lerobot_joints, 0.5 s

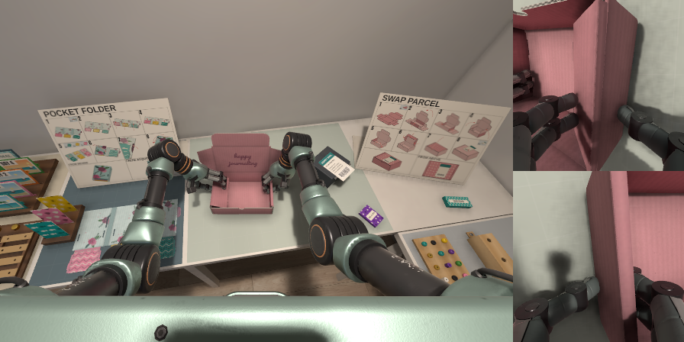R joints 30 -12 54 7 -93 -81, 527 -58 815, -16 28 -95, 5 96 28, 3, tips 0 -6 141, 12 14 146, -12 15 144. L joints 19 5 74 37 -93 -89, 523 148 846, 1 -54 -84, 0 84 -54, 39, tips 0 28 144, 12 -29 146, -12 -28 145. Torso joints 796. Base. Head 0 56. Camera 122 2 1546, 56 0 -83, 0 -100 0
{"right_j1.pos": 30.5, "right_j2.pos": -12.4, "right_j3.pos": 54.4, "right_j4.pos": 6.7, "right_j5.pos": -92.9, "right_j6.pos": -81.4, "right_grip.pos": 2, "right_thumb_x.pos": 0.0, "right_thumb_y.pos": -6.0, "right_thumb_z.pos": 140.7, "right_index_x.pos": 11.5, "right_index_y.pos": 13.6, "right_index_z.pos": 145.6, "right_middle_x.pos": -11.5, "right_middle_y.pos": 14.6, "right_middle_z.pos": 143.8, "left_j1.pos": 19.3, "left_j2.pos": 4.6, "left_j3.pos": 74.2, "left_j4.pos": 36.8, "left_j5.pos": -93.2, "left_j6.pos": -88.9, "left_grip.pos": 31, "left_thumb_x.pos": 0.0, "left_thumb_y.pos": 27.7, "left_thumb_z.pos": 143.8, "left_index_x.pos": 11.5, "left_index_y.pos": -28.8, "left_index_z.pos": 145.6, "left_middle_x.pos": -11.5, "left_middle_y.pos": -27.8, "left_middle_z.pos": 145.5, "t1.pos": 796.1, "forward.pos": 0.0, "left.pos": 0.0, "turn_left.pos": 0.0, "pan.pos": 0.0, "tilt.pos": 56.1}

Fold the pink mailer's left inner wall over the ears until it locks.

{"right_j1.pos": 31.1, "right_j2.pos": -12.3, "right_j3.pos": 52.5, "right_j4.pos": 6.8, "right_j5.pos": -92.2, "right_j6.pos": -81.2, "right_grip.pos": 0, "right_thumb_x.pos": 0.0, "right_thumb_y.pos": 11.0, "right_thumb_z.pos": 131.1, "right_index_x.pos": 11.5, "right_index_y.pos": -6.5, "right_index_z.pos": 136.3, "right_middle_x.pos": -11.5, "right_middle_y.pos": -3.7, "right_middle_z.pos": 136.8, "left_j1.pos": 19.5, "left_j2.pos": 4.4, "left_j3.pos": 72.2, "left_j4.pos": 35.1, "left_j5.pos": -91.7, "left_j6.pos": -90.0, "left_grip.pos": 27, "left_thumb_x.pos": 0.0, "left_thumb_y.pos": 25.1, "left_thumb_z.pos": 143.9, "left_index_x.pos": 11.5, "left_index_y.pos": -27.2, "left_index_z.pos": 145.5, "left_middle_x.pos": -11.5, "left_middle_y.pos": -24.7, "left_middle_z.pos": 145.7, "t1.pos": 795.4, "forward.pos": 0.0, "left.pos": 0.0, "turn_left.pos": 0.0, "pan.pos": 0.0, "tilt.pos": 56.1}
